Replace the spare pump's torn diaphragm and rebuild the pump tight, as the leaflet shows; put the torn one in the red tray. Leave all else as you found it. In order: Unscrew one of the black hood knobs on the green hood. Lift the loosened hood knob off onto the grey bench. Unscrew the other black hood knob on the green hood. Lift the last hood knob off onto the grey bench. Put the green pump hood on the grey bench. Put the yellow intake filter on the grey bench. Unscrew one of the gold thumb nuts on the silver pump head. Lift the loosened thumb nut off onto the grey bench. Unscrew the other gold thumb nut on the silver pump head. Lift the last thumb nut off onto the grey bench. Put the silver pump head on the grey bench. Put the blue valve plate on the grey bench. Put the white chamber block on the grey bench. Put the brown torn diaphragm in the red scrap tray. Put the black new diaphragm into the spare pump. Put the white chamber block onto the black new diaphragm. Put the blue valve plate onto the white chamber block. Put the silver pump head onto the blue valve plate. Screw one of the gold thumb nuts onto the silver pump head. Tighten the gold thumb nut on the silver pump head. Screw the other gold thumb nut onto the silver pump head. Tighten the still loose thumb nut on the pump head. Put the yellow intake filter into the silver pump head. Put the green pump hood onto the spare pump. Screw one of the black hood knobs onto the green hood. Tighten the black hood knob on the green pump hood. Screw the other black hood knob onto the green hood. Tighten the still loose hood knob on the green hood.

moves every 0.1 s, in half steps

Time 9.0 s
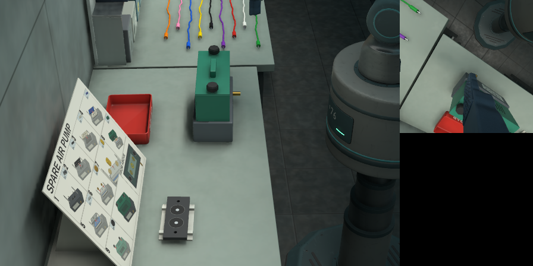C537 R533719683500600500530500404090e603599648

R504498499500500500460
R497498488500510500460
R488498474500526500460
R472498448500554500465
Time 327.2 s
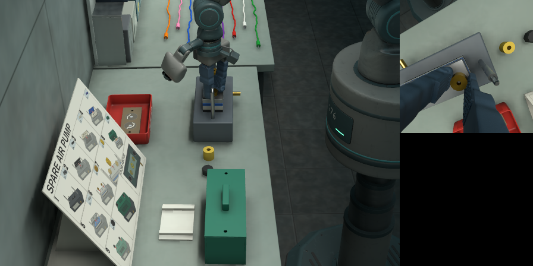C537 R500754628500600499423499436023e562617634

R496498509502620501500
R499498511502620501500
R501498510502620499500
R503498512502620499500
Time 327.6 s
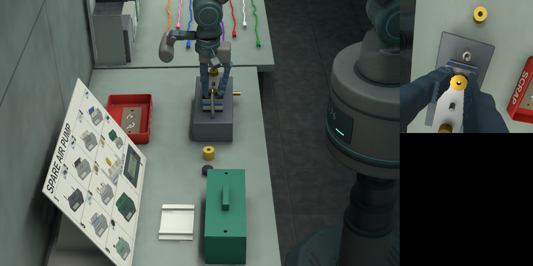C537 R499754631499600499401499517023e562617635

R505498511502620499500
R509498510501620498500
R510498507501616498500
R510498505501594498500
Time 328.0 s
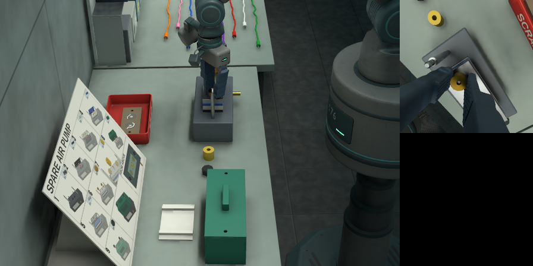C537 R500754633499600500447499585023e562616636

R507498504501566498500
R505498503499536498500
hold
hold
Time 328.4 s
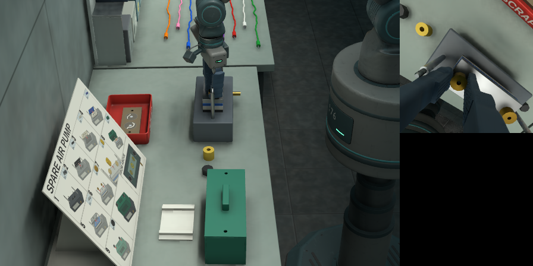C537 R501754633499600500467499594023e563616636

R500498500500498500510
R500498500500498500506
hold
hold
R503498497500496500500
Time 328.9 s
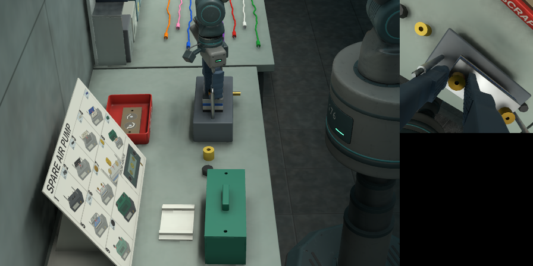C537 R501754634499600500467500594028e563616636

R501498498500478500500
R497498497500454500500
R494498493502420499500
R493498492502394499500
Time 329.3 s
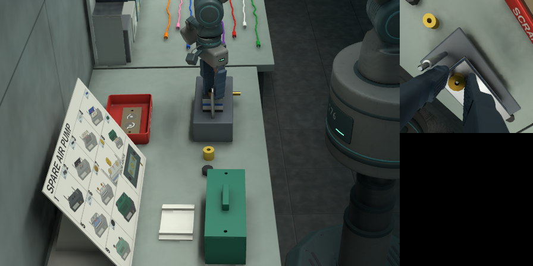C537 R500754633500600500439500579029e562617636

R495498489500382500500
R496496487500380500500
R498496486500380500500
R502498485500380500500
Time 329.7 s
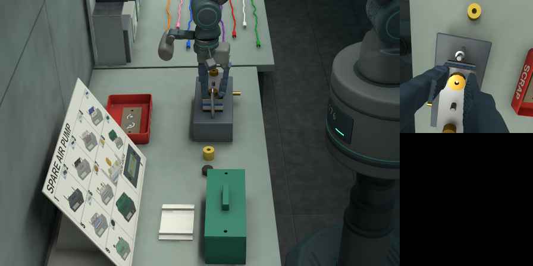C537 R498754630500600501400500506029e561617635

R506498486498382501500
R508498485498382501500
R511498486500380500500
R514498490500380500500
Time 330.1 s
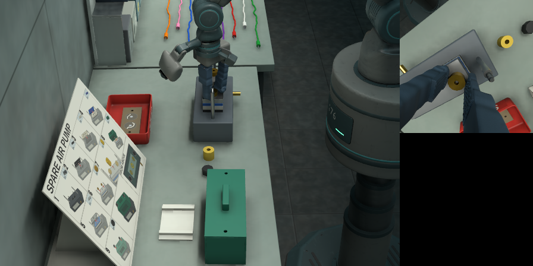C537 R499754628499600500431500428029e562617633

R515496494500382500500
R518496497500382500500
R518498499499380498500
R517498501499380498500
